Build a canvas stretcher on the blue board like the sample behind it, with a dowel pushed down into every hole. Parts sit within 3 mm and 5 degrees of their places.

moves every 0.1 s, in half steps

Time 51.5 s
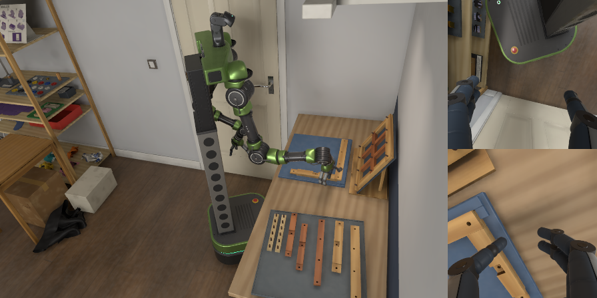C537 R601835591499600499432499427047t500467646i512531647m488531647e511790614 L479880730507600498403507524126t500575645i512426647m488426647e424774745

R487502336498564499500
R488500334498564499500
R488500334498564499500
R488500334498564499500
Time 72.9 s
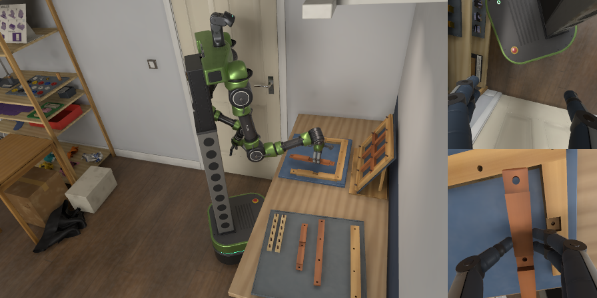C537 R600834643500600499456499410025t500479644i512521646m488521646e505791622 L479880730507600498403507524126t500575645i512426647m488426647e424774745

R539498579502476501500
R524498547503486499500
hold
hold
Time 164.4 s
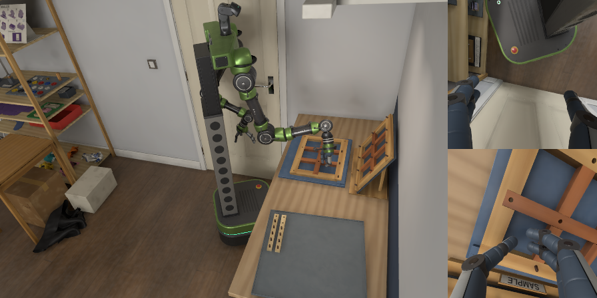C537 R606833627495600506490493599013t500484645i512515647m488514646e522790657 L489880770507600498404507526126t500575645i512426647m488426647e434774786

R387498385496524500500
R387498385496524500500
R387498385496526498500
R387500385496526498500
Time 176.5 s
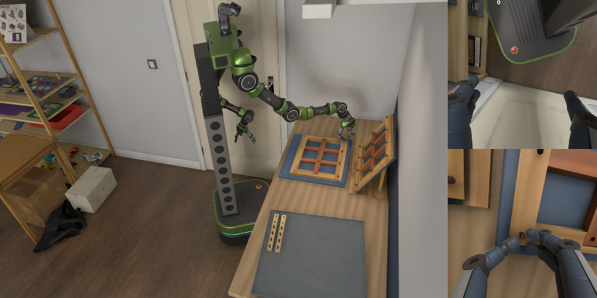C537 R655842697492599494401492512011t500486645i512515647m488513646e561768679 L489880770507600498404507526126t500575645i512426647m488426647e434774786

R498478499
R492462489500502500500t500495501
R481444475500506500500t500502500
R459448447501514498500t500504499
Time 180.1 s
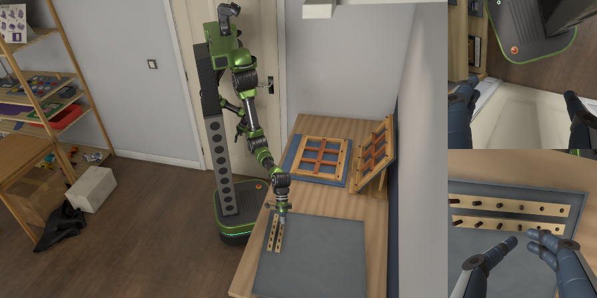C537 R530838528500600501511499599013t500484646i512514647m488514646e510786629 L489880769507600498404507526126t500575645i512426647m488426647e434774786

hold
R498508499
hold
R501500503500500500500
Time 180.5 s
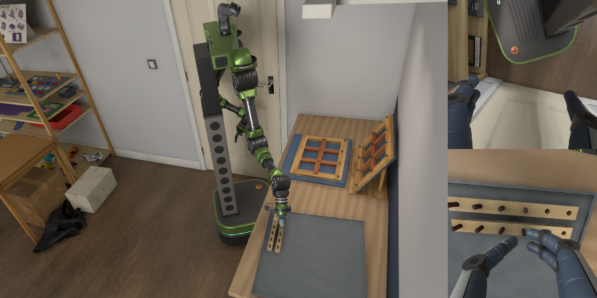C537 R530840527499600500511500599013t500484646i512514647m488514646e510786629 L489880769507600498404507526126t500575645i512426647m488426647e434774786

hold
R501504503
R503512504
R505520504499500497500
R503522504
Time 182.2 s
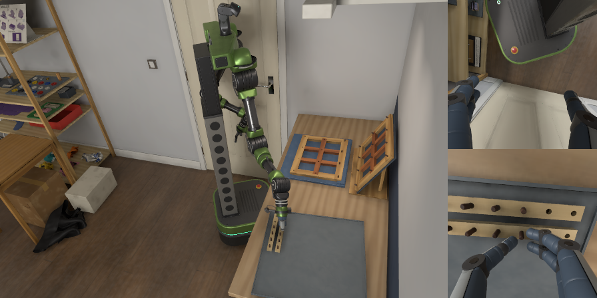C537 R530844528501600500511500599013t500484646i512514647m488514646e510786630 L489880769507600498404507526126t500575645i512426647m488426647e434774786

Ri500495500
Rt500506500i500495500m500495500
Rt500506500i500495500m500495500
Rt500506500i500495500m500495500
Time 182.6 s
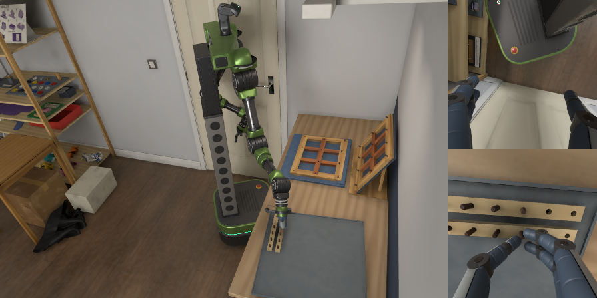C537 R530844528501600500511500599002t500490646i512510647m488509647e510786630 L489880769507600498404507526126t500575645i512426647m488426647e434774786

Rt500500499i500499500m500495500
Rt500503498i500496498m500499499
Rt500507497i500493497m500498498
R502496501t500508497i500493497m500498498
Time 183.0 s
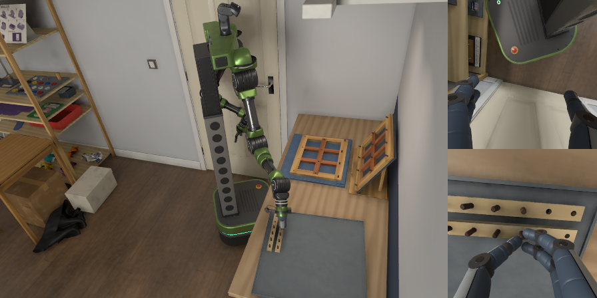C537 R530844528501600500511500599000t500492645i512509647m488505646e510786630 L489880769507600498404507526126t500575645i512426647m488426647e434774786

R502486501t500508497i500492497m500497499
R502472501
R499458502t500506497
R503448508i500491496
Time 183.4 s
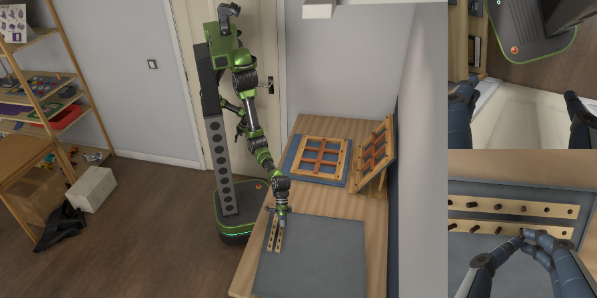C537 R531841528501600500511500599000t500493645i512510647m488503645e510786629 L489880769507600498404507526126t500575645i512426647m488426647e434774786

R516438526502496501500
R533434550502492501500
R551450578501488503500
R563472598501486503500
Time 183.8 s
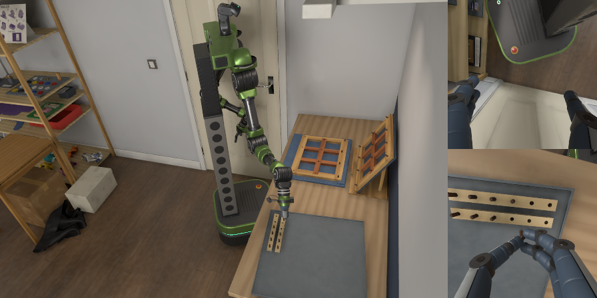C537 R535831535500600500507500600000t500493645i512510647m488503645e510788634 L489880769507600498404507526126t500575645i512426647m488426647e434774786

R571492610504484502500
R572498611504482502500
R572500611504482502500
R572500611504484502500
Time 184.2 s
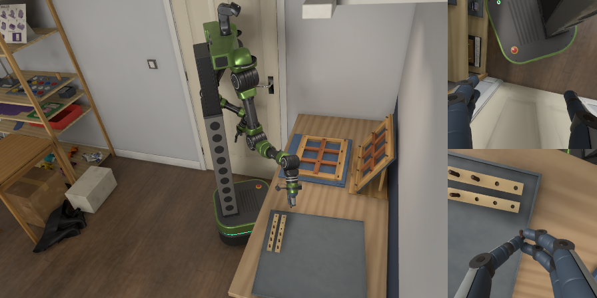C537 R548830554498600501497499600000t500493645i512510647m488503645e509791646 L489880769507600498404507526126t500575645i512426647m488426647e434774786

R572498611504484502500
R572498611504482502500
R572498611504482502500
R572500611504482500500
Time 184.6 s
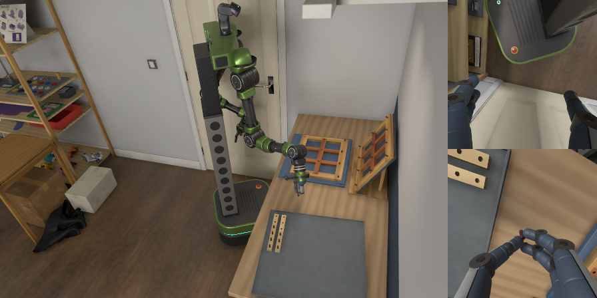C537 R561829574497600502487497599000t500493645i512510647m488503645e506792655 L489880769507600498404507526126t500575645i512426647m488426647e434774786

R573500609503484499500
R573500609503484499500
R573500609504482502500
R572500611504482502500
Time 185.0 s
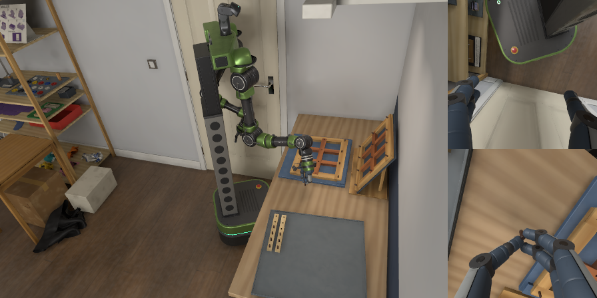C537 R574830593496600503477496597000t500493645i512510647m488503645e504792659 L489880769507600498404507526126t500575645i512426647m488426647e434774786

R571500610504482502500
R571500610504484502500
R571498609504484502500
R570500603504484502500
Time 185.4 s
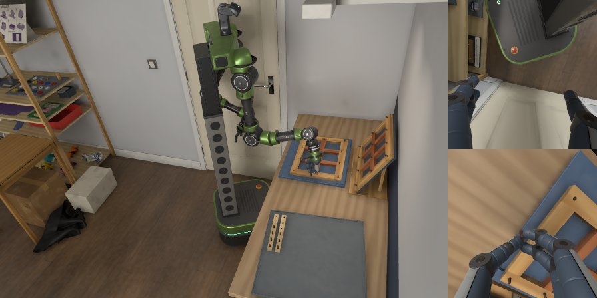C537 R586830612494600504467494594000t500493645i512510647m488503645e506792659 L489880770507600498404507526126t500575645i512426647m488426647e434774786

R557506584503486499500t500505498i500490496
R539514561503490499500
R521514535
hold
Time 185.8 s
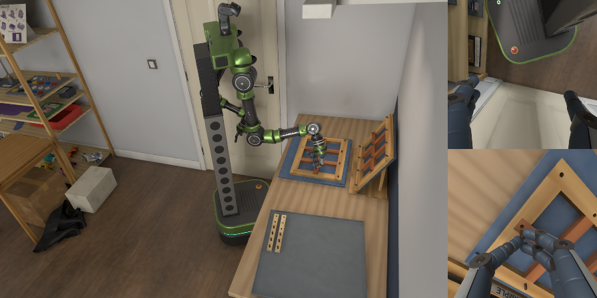C537 R595831625493600504461493592000t500493645i512509647m488503645e509792659 L489880770507600498404507526126t500575645i512426647m488426647e434774786

hold
hold
hold
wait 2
R499500497
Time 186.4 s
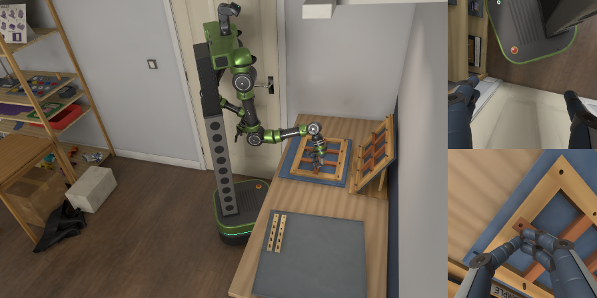C537 R595832625494600505461493592000t500493645i512509647m488503645e509792659 L489880770507600498404507526126t500575645i512426647m488426647e434774786

hold
hold
hold
R497514501502500501500
R496528500504500502500
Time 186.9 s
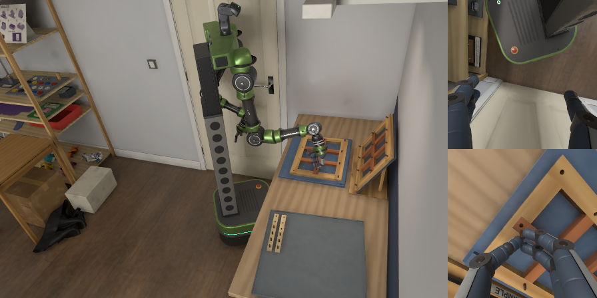C537 R595832625494600505461493592000t500493645i512509647m488503645e509792659 L489880770507600498404507526126t500575645i512426647m488426647e434774786

R494534499
R496530500503500499500
R496524500
R497520501
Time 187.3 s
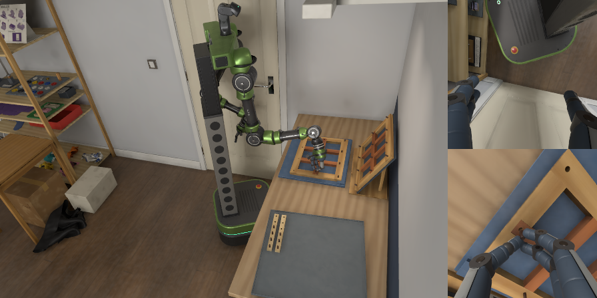C537 R594838625493600507461491591000t500493645i512509647m488503645e508792659 L489880770507600498404507526126t500575645i512426647m488426647e434774786

R498512499500500500500
hold
hold
hold
R498506499
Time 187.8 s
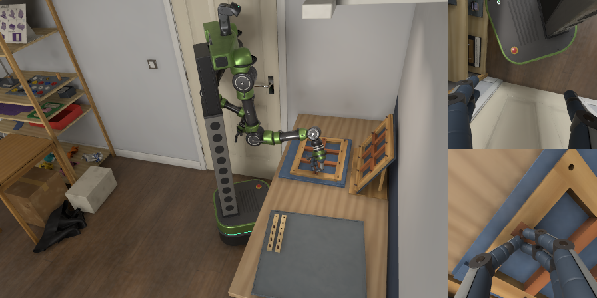C537 R594840625493600507461491591000t500493645i512509647m488503645e508792659 L489880770507600498404507526126t500575645i512426647m488426647e434774786

R498512499
R497518501i500489495
R499518502
hold
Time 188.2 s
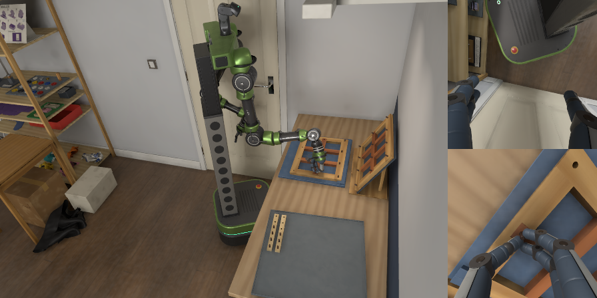C537 R594842625493600507461491591000t500493645i512509647m488503645e508792659 L489880770507600498404507526126t500575645i512426647m488426647e434774786

hold
hold
Rt500504499i500492497
Rt500501500i500497499m500499500
Rt500499500i500501500m500501500
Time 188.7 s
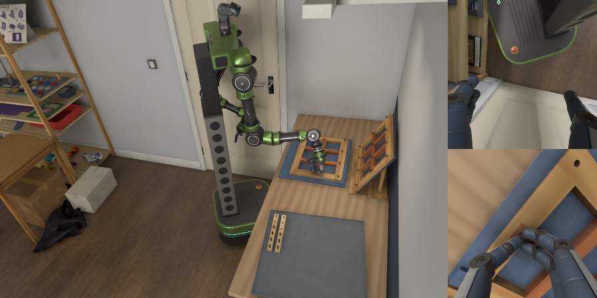C537 R594843625493600507461491591000t500492645i512510647m488503645e508792659 L489880770507600498404507526126t500575645i512426647m488426647e434774786

Rt500498500i500502500m500502500
Rt500496500i500503500m500504500
Rt500495500i500503499m500505500
Rt500492500i500504499m500508501
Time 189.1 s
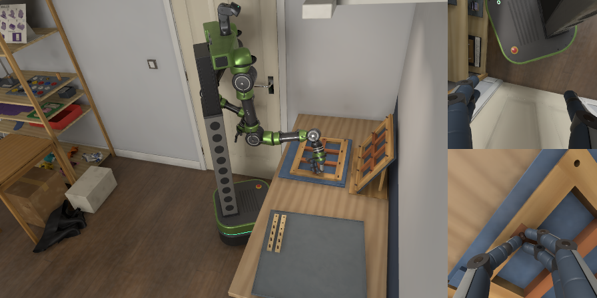C537 R594843625493600507461491591002t500490645i512513647m488507645e508792659 L489880770507600498404507526126t500575645i512426647m488426647e434774786

Rt500492500i500502499m500507501
Rt500493501i500501500m500505501
Rt500495501
R499498497
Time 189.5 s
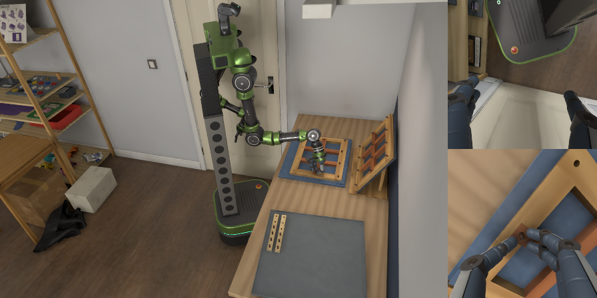C537 R594843625493600507461491591013t500484645i512515646m488513646e508792659 L489880770507600498404507526126t500575645i512426647m488426647e434774786

R499486497t500496501m500501500
R497470496t500497501
R486452482500504500500t500501501
R469444463500508500500t500503500
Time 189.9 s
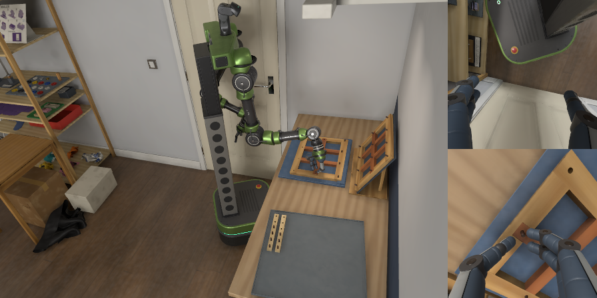C537 R593837623494600507462491592016t500482646i512515647m488514646e508792659 L489880770507600498404507526126t500575645i512426647m488426647e434774786

R442458427498514499500
R421478399496518498500
R405494380496522498500t500501500
R399498375496522498500
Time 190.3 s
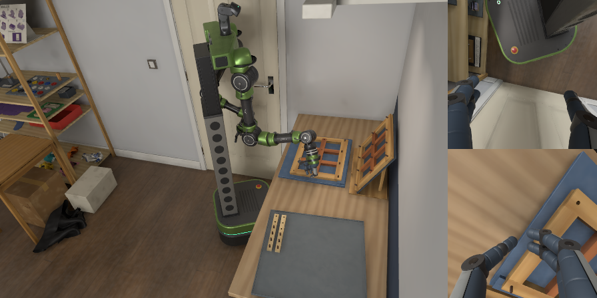C537 R580833606495600506472492596013t500484646i512515647m488514646e503792660 L489880770507600498404507526126t500575645i512426647m488426647e434774786

R399500375496524500500
R400500373496524500500
R400500373496524500500
R400500373494524499500
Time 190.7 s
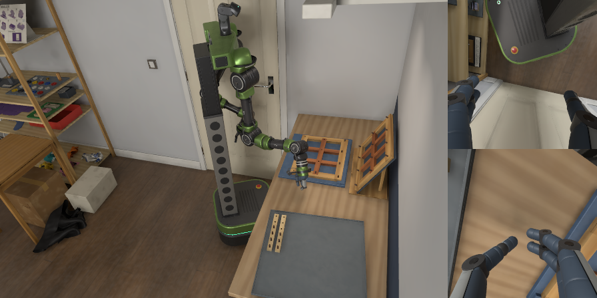C537 R562833584497600506486494599013t500484646i512515647m488514646e502792660 L489880770507600498404507526126t500575645i512426647m488426647e434774786

R400500373494524499500
R400500373494524499500
R401500371494524499500
R401500371496524500500
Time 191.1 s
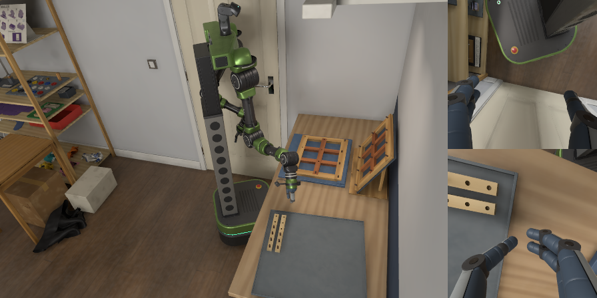C537 R545833561498600503500497600013t500484646i512515647m488514646e505792654 L489880769507600498404507526126t500575645i512426647m488426647e434774786

R401502371496524500500
R401502371496522500500
R403504376494522499500
R412508385494520499500
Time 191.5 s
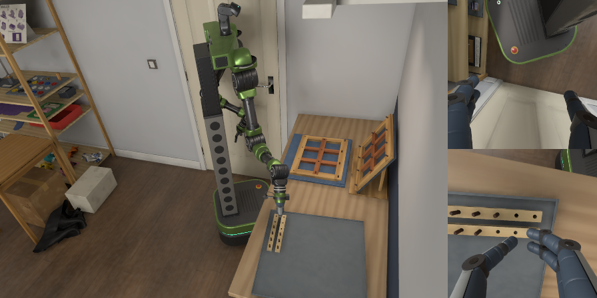C537 R527834539499600502514499599013t500484646i512515647m488514646e507790640 L489880769507600498404507526126t500575645i512426647m488426647e434774786

R434524416496516498500
R460538449498510499500
R483534480
hold
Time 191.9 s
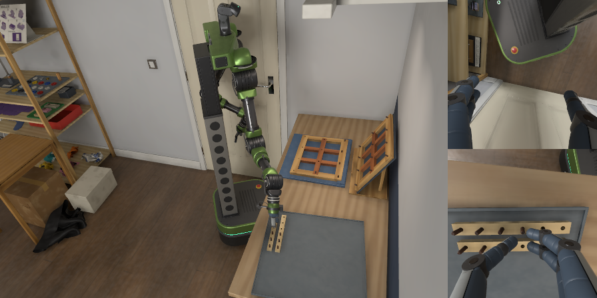C537 R520840530500600501520499598013t500484646i512515646m488514646e507787632 L489880769507600498404507526126t500575645i512426647m488426647e434774786

R500504500497500501500
R501500503
hold
hold
hold
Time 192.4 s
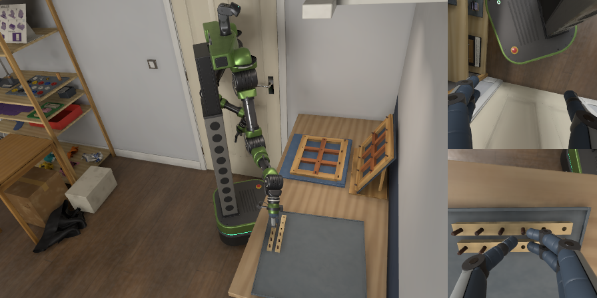C537 R520840530500600500520500598013t500484646i512515647m488514646e507787632 L489880769507600498404507526126t500575645i512426647m488426647e434774786

R501498503
hold
R501498503
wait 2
R501508503
R501518503
R499524502
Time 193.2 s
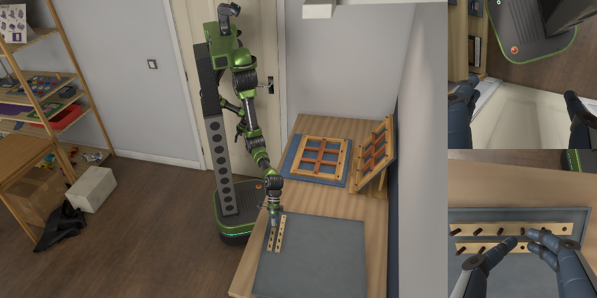C537 R521841530500600500520500598013t500484646i512515647m488514646e507787633 L489880769507600498404507526126t500575645i512426647m488426647e434774786

R499522502
R499514502
hold
hold
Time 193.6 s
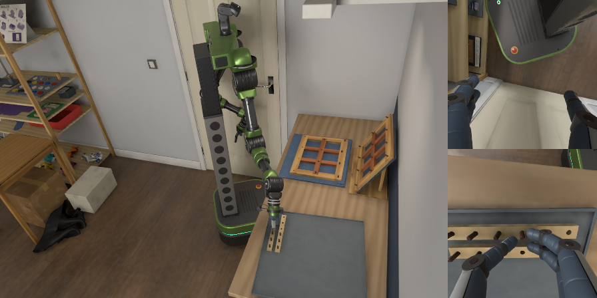C537 R521845530500600500520500598013t500484646i512515646m488514646e507788633 L489880769507600498404507526126t500575645i512426647m488426647e434774786

hold
Rt500504500i500496500m500497500
Rt500505500i500495500m500496500
Rt500505500i500495500
Rt500505500i500495500m500496500
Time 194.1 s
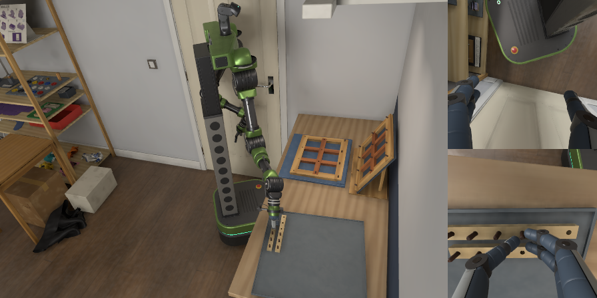C537 R521844530500600500520500598005t500488646i512511647m488511646e507788633 L489880769507600498404507526126t500575645i512426647m488426647e434774786

Rt500505500i500495500m500496500
Rt500501500i500499500m500496501
Rm500496500
Rt500504499i500496499m500500499
